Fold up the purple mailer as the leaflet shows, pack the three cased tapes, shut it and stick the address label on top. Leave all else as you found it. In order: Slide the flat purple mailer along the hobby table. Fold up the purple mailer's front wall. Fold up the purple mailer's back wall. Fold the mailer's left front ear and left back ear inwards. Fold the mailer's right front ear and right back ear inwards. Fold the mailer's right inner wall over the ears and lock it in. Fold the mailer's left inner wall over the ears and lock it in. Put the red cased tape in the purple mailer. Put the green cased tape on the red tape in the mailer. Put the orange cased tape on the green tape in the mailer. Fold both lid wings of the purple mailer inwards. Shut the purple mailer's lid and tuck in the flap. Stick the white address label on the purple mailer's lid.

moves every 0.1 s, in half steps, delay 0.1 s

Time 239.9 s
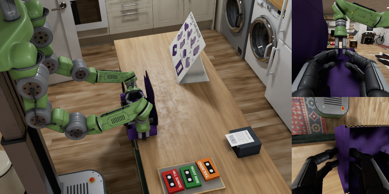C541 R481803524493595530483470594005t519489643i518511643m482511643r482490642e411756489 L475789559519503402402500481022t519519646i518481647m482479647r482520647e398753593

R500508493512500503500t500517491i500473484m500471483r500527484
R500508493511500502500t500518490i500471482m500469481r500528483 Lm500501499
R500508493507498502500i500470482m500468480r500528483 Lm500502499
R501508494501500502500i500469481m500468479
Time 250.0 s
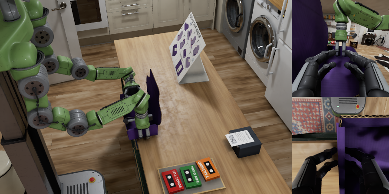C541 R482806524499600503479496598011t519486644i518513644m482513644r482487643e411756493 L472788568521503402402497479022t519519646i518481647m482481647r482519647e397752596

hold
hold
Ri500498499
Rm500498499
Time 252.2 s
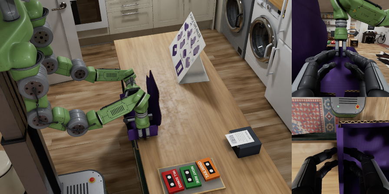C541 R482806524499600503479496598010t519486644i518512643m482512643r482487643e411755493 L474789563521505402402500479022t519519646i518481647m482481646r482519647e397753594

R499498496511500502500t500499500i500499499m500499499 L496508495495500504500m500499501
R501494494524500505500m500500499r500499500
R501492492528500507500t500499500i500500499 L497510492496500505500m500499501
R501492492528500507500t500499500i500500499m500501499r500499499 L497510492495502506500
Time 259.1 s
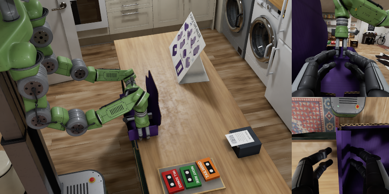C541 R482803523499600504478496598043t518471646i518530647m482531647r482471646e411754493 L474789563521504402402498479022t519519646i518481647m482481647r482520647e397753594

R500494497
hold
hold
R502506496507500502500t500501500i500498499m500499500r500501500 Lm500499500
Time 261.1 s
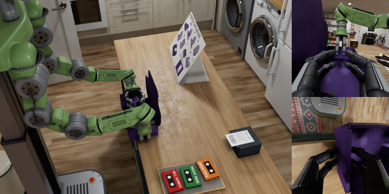C541 R482803523491593536480463591028t518487647i518531647m482531647r482487647e412754487 L474789563521504402402496479022t519519646i518481647m482481646r482520647e397753594

R502504499493500498500t500527484i500457480m500457480r500536475 Lm500499501
R500502500490500497500t500525484i500463481m500463481r500535476 Lm500499501
R498502501488500497500t500520487i500470484m500470484r500531478 Lm500499501
R500502500488500497500i500470484 L495510494
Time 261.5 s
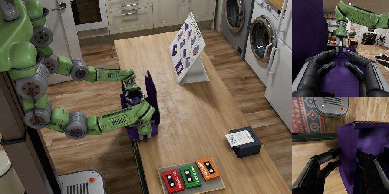C541 R482804523493595529480470593003t518497642i518516643m482516643r482496642e411754489 L474789563521504402402496479022t519519646i518481647m482481646r482519647e397753594

R500506500489500498500 L495512494
R500508500489500498500 L496514495
R500508500488500497500 L496516495
R500508503488500497500 L495516494
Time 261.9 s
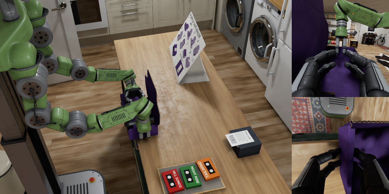C541 R482805523495598521479478595003t518497642i518516643m482516643r482496642e412754490 L474789563521505402402496479022t519519646i518481647m482481647r482519647e397753594

R500508503488500497500 L495518494m500499500
R501508502488498497500 L495520494
R501510502486498498500 Lr500501500
R501514502486500498500 L494522495
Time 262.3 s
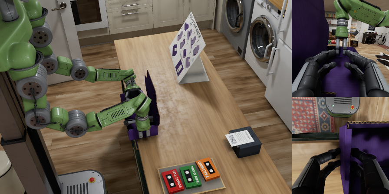C541 R482805523498599511478489597003t518496642i518515642m482515642r482496642e411754492 L474790563522506403402497478022t519519646i518481647m482482647r482519647e397753594

R501516502489500498500i500472486m500473486 Lm500498500
R500516500492500499500 L495522494
R500516500 Lm500497500
L495522494
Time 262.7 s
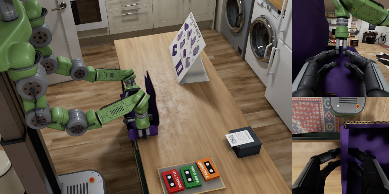C541 R482805523499600504479496598003t518496643i518515642m482515642r482496643e411754493 L474790563522506403402497478022t519519646i518481647m482482646r482519647e398753594

hold
Lm500496501
hold
Rt500519488i500476490m500477489r500527482 Lm500496501
Rt500513492i500485495m500485494r500520488 L495520494
R500518500t500509495i500491498m500491497r500515492 L496518491m500496500
Rt500507497i500495500m500495500r500511495 L497518490
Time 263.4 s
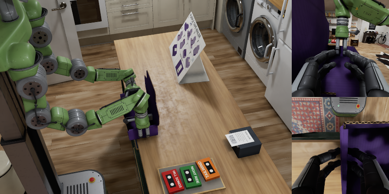C541 R482805523500600503479497598003t518496643i518515642m482515642r482495643e411754493 L474790563522507403402497478022t519519646i518481647m482481647r482519647e397753594

R500520500t500505498i500497501m500498501r500509496 L497516490
Rt500504498i500498500m500499500r500506497 L496516491
R500518503t500502500i500498500m500499500r500504499 L496514491
R500516503t500501500i500499500r500503500
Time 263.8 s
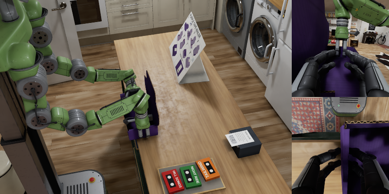C541 R482806523500600503479497598005t518496643i518517644m482517644r482496642e411755493 L474790561521506402402497479022t519519646i518481647m482479647r482519647e397753594

R500514503m500499500r500502500 L495512494m500499500
Ri500501500m500501500
Rt500505499i500497500m500497500r500506499
Lm500500501
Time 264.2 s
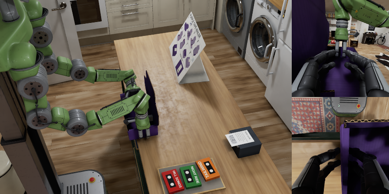C541 R482807523499600503479497598007t518495644i518518644m482518644r482495644e411755493 L475790561521505402402496479022t519519646i518481647m482479647r482519647e397753594

Rm500497500
R498510501r500506498
Lm500500499
Rt500504498i500498499r500504498 Lt500503500i500497500m500497499r500503500
R498506504498500501500t500501500i500499500m500499500r500502500 L495510494t500508500i500491500m500491499r500510500
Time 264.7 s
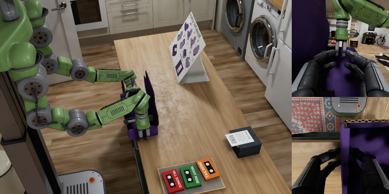C541 R482807523499600503479497598006t518496644i518517645m482517644r482495644e411755493 L475790561521505402402496479022t519519646i518481647m482481647r482519647e397753594

R499500506497500500500t500499500i500501500m500501500r500499500 Lt500508500m500488500r500511500
R499496506t500499500i500502500m500502500r500499500 L495510496m500489500r500510500
R500490503498500501500t500499499i500502500m500502500r500499499 Lm500492500r500507500
R500486500t500499499i500502500m500502500r500499499 Lm500494500
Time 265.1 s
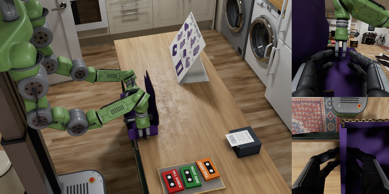C541 R482806524500600501479499598010t518492645i518519645m482519645r482492646e411754494 L475789561521505402402496479038t519527647i518473647m482472647r482529647e397753594

R499486498499502498500t500494499i500505500m500506500r500494499 Lr500502500
R500488497t500487501i500509501m500510501r500487501 Lm500498500r500500499
R500488497498500501500t500485501i500509501m500511501r500485501 Lr500499500
Rt500492501i500507500m500509501r500491501 Lm500499500r500498500
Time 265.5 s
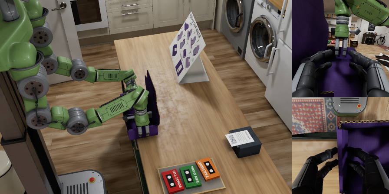C541 R482802524500600500479500598029t518483645i518528646m482528646r482483645e411753494 L474789561521505402402496479039t519528647i518472647m482469647r482532646e397753594

R502502496t500498501i500504500m500505501r500497501 Lm500500499r500498500
Rm500500501 Lm500501500r500497500
Rt500503500i500501500m500496500r500504500 Lm500501500
Rt500504500m500495500r500505500 Lm500501500r500498500
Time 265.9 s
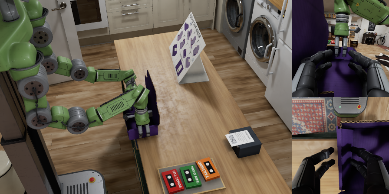C541 R482801524499600500479500598039t518478646i518533646m482534647r482477647e412752494 L474789561521505402402496479039t519528647i518472647m482470646r482530646e397753594

Rt500504500m500501500r500505500 Lr500498500
Rt500504500m500501500r500505500
Rt500504500r500505500
Rt500504500r500505500 Lm500500501
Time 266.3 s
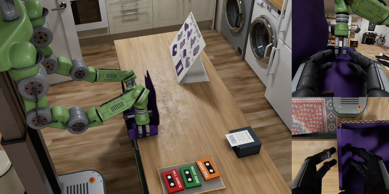C541 R482801524499600500479500598035t518483646i518534646m482534647r482483647e412752494 L474789561521505402402496479039t519528647i518472647m482472646r482528646e397753594

Rt500504500r500505500
Rt500504500r500505500
Rt500504500r500505500
Rt500504500r500505500
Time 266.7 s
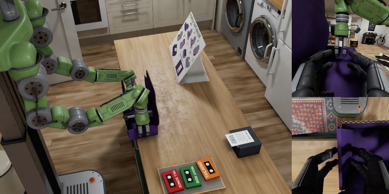C541 R482801524499600500479500598030t518488646i518534646m482534647r482489647e412752494 L475789561521505402402496479039t519528647i518472647m482472647r482527646e397753594

Rt500504500r500501500
Rt501500500m500499500r500502499 Lr500501501
Rt500503498i500492499m500491498r500508496
Rt500508496i500485497m500484497r500515493 Lm500499499
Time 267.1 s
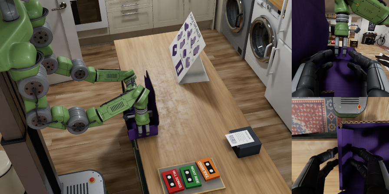C541 R482801524499600500479500598027t519490646i518533646m482533647r482491647e412753494 L475789561521505402402496479039t519528647i518472647m482472647r482528647e397753594

Rt500512494i500481496m500480495r500519491
Ri500487497m500487497
Rt500509497i500491498m500491498r500516493 Lr500500499
Ri500494499m500494499 Lm500499500
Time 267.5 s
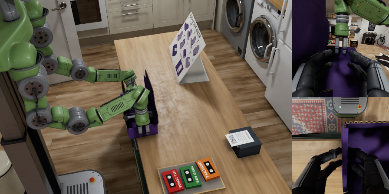C541 R482801523499600499479501598006t518498643i518520644m482520644r482499643e412753494 L475789561521505402402496479039t519528647i518472647m482472646r482528647e397753594

L494510495
Ri500493498m500493498
hold
L494506492t500506500i500494500m500493501r500506500
L493498490t500512500i500489500m500486500r500514500
L493492488t500516500i500484500m500479500r500521500
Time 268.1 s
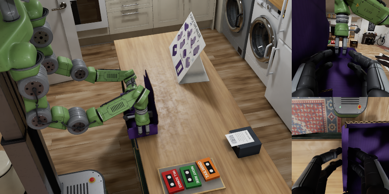C541 R482801523499600499479501598005t518499644i518520644m482520645r482499644e412753494 L475789561521505402402496479041t519529647i518471647m482470646r482529646e397753593

L496488485t500514500i500485500m500478499r500520499
Rr500511495 L499488478503500500500m500483498r500509500
L502490469507500500500m500491499r500501500
Rt500504498 L505494464509502498500m500504500
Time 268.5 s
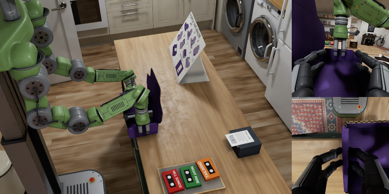C541 R482801524499600499479500598005t518500643i518521644m482521645r482500644e412753494 L474787558521506402402495479076t519547647i518454647m482445646r482550646e394753591

Ri500492497m500491497 L507496462512502499500m500508501r500498500
L506496461512500499500m500508501
L504498459512500499500r500499500
L506498458510500500500
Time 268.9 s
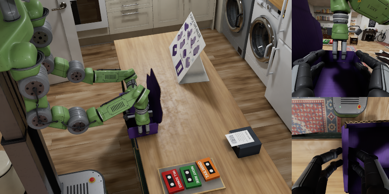C541 R482801524499600499479500598005t518500643i518521644m482521645r482500644e412753494 L476786551520512403402498480078t519547647i518453647m482451646r482548646e393752589

L508500454
L509504448m500501500
L510506447
L509504448
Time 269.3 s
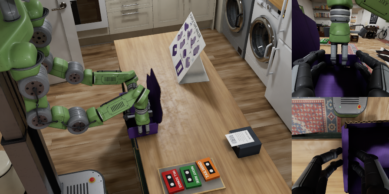C541 R482801524499600499479500598005t518500643i518521644m482521645r482500644e412753494 L478786540520517403402499480078t519547647i518453647m482452647r482547646e393753585

Rr500510495 L507504452
L506504455
L508504457
L505504464
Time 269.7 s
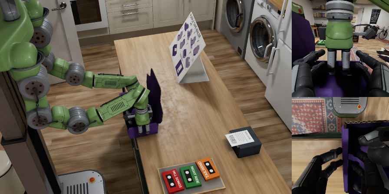C541 R482801524499600499479500598005t518500643i518521644m482521645r482500644e412753494 L480786531520516403402499480078t519547647i518453647m482453647r482547646e395753583

hold
L500502493
hold
hold
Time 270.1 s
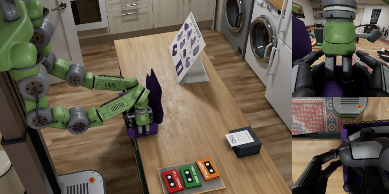C541 R482802524499600499479500598005t518499644i518520644m482521645r482500645e412753494 L480786528520517403402499480078t519547647i518453647m482453646r482547646e395753582

L499506496
L499508496
L498510497
L498512497r500499501
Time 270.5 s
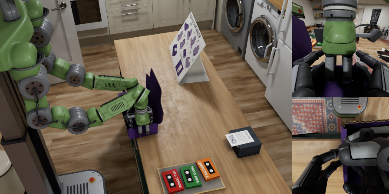C541 R482802524499600499479501598005t518499644i518520644m482521645r482500645e412753494 L481787528520516403402499480078t519547647i518453647m482453646r482548646e395753582

L498514497
L496518495501500502500
L496520495r500497500
L496522495
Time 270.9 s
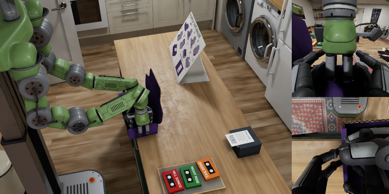C541 R482802524499600499479501598005t518499644i518520644m482521645r482500645e412753494 L481787528520516403402500480078t519547647i518453647m482455646r482549647e395753582

L496524495m500498501r500496500
L495526496m500497501
L494526495r500495500
Lm500496500r500494500
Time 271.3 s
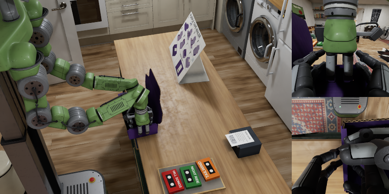C541 R482802524499600499479501598005t518499644i518520644m482521645r482500645e412753494 L481787528520516403402500479078t519547647i518453647m482455647r482549647e396753582

hold
Lm500496500r500494500
Rt500508496i501488496m501486495r501514492 Lm500496500r500493500
Rt500517489i500475488m500472487r500527481 L495518496
Rt500522485i500467483m500465481r500533474 L495508496m500495500
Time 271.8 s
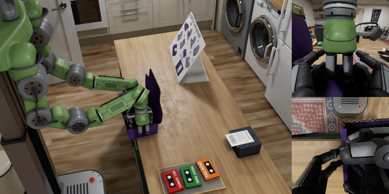C541 R482802524499600499479501598005t518499644i518520644m482521645r482500645e412753494 L481787528520516403402500479078t519547647i518453647m482454647r482549646e396753582

Rr500533473 L496502501r500493500
L495496506
Rt500521485 L491494524r500498500
L486496538t500498500i500502500m500501500r500495500
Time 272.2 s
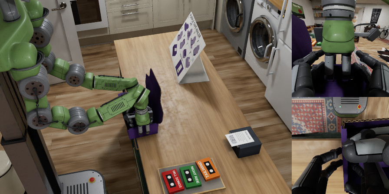C541 R483801524499600499479500598003t518500643i518519644m482520644r482501644e412753494 L480787530520517403402499479078t519547647i518453647m482450647r482542646e394753583

Rr500532474 L485498546t500492500i500508500m500509500r500492500
L486498551t500488500i500511500m500512500r500488500
L487500552t500488500i500512500m500512500r500488500
L488498551502500499500t500488500i500512500m500512500r500489500
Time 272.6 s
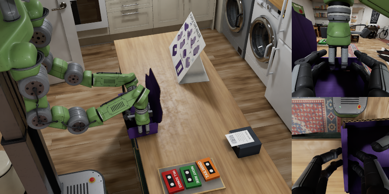C541 R482801524499600500479500598003t518500643i518519644m482520644r482501644e412753494 L477786541520517404402499479061t519538647i518461647m482459647r482533646e392753586

L488498551t500488500i500512500m500512500r500495500
L488498551t500495500i500506500m500512500r500496500
L488498551500500500500t500495500i500506500m500505500
L489498548499498498500m500505500
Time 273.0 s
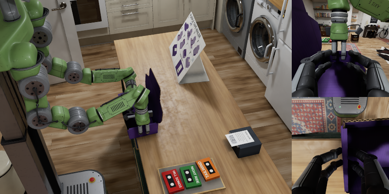C541 R482801524499600500479500598003t518500643i518519644m482520644r482501644e412753494 L475785553521517404402500479038t519527647i518472647m482472647r482525646e391752589

L488502541496498498500t500493498i500510497m500508498r500491498
L490504533493500498500t500499500i500502500m500503500r500499500
L490504530490500497500r500501500
L492506529489498498500i500497501r500504501
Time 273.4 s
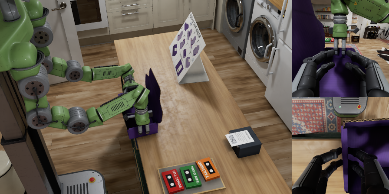C541 R482801524499600500479500598003t518500643i518519644m482520644r482501644e412753494 L472785563522513403403501478028t519522646i518478646m482477646r482521646e391752592

L491508524489498498500
L491508522490498497500
L492510513493498498500
L495512504
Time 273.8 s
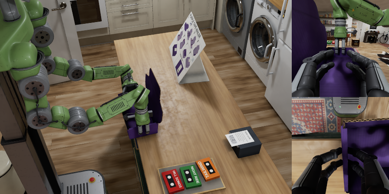C541 R482801524499600500479500598003t518500643i518519644m482520644r482501644e412753494 L471786569524505403403500476031t519523647i518476647m482476647r482524646e392753595

L498514497
L499516496
L500516493
Rt500516490i500475488m500473487r500525482 L502514489500500503500
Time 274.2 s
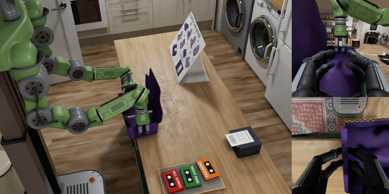C541 R482801524499600500479500598003t518500643i518519644m482520644r482501644e412753494 L471789570525504403403501475031t519523647i518476647m482477647r482524647e393753595

Rt500506497i500491497m500490497r500509495 L501514484
Rt500499500i500500501m500501500r500499500 L500514480m500499500
R502504499500500497500t500499500i500501500 L499514478497502502500
Rt500499500i500501500m500501500r500499500 L499514478
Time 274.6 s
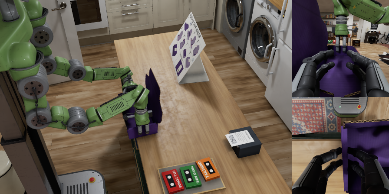C541 R482801524500600499479500598006t518498644i518520644m482521645r482499645e411753494 L472789568525506403403500475031t519523647i518476647m482477647r482524647e393754594

R503502500503498490500t500499499i500502499m500502500r500499499 L500514480m500498500
R504500502504498485500t500492500i500506500m500506500r500493500 L498514481
R502500503504498482500t500484501i500509501m500508501r500484500 L498512484
R504500502506498481500t500484502i500510502m500509501r500480501 L496510488494500505500
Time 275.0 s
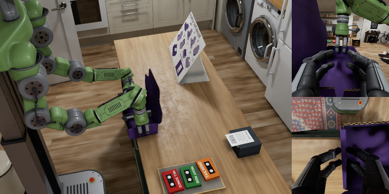C541 R483801524506600501478500598013t518495644i518524644m482525645r482496645e408754493 L472789565525506403403500475031t519523647i518476647m482476647r482524647e393754594

R503504500506498481500t500491501i500508502m500506501r500487501 L496510491
R503504500504498479500t500498501i500506502m500502501r500495501 L496508491
R506502501504498479500m500498501
R506502501506498478500t500500501i500501501m500496501
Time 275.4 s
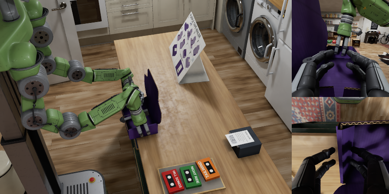C541 R484801526521598505477500597039t518480646i518535646m482533646r482479646e401758491 L472789565525506403403499475031t519523647i518476647m482475647r482524647e393754593

R503504500506498475500i500498500m500495500
R503504500507498472500i500497500
R504502499507500472500i500496500
R506504498507500472500i500496500m500498500 Lm500500499
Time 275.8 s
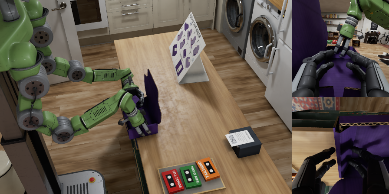C541 R485801527540591510476500597040t518480647i518536647m482528647r482480646e390762487 L472789564525506403403499475031t519523647i518476647m482475647r482524647e393754593

R506504498508500471500i500495500m500497500
R506504498507500470500m500496500 Lm500501500
R506504498507500470500i500495499m500495500
R506504498507500470500m500495500
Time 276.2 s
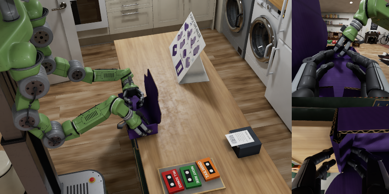C541 R487800527559580514476500597037t518480647i518533647m482525647r482480646e380765483 L472789564525505403403499475031t519523647i518476647m482476646r482524647e393754593

R506504498508500471500i500496499m500496500
R506504498507500472500
R504504495504500482500
hold
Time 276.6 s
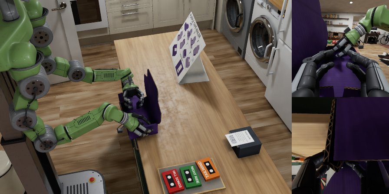C541 R489800528573566518476501597035t518480647i518531646m482521647r482480646e373765480 L472789564525505403403499475031t519523647i518476647m482476646r482524647e393754593

hold
R502504496
Ri500499500
hold
R501504494
R500502493
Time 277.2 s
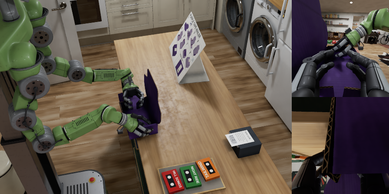C541 R489800528574564518476500597035t518480647i518531646m482520647r482480646e373765480 L472789564525505403403499475031t519523647i518476647m482476646r482524647e393754593

hold
Ri500499500
hold
Lm500499500
R502504496 L497510492
R504504495 L497512492
R504506495500498500500 L497512492r500501501
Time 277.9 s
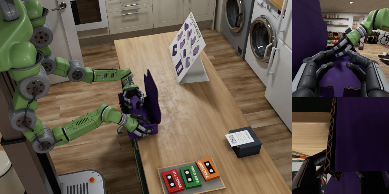C541 R489800528574564518476500597035t518480647i518532647m482520647r482480646e373765480 L472789564525505403403499475031t519523647i518476647m482476646r482524647e393754593

R505506494 L497514492
hold
L497514492
Lr500499500
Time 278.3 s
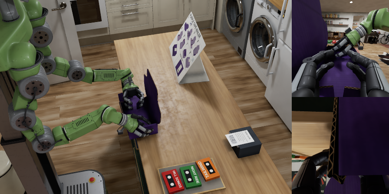C541 R489800528574564519475500597036t518480647i518532647m482520647r482480646e373765480 L472789564525506403403499475031t519523647i518476647m482476646r482525647e393754593

Rt500501500i500498500m500498500r500501500 Lr500499499
Rt500505498i500492498m500493498r500506498
R504506495t500510496i500485496m500486495r500513495
Rt500513495i500479494m500481492r500518493 Lm500500501
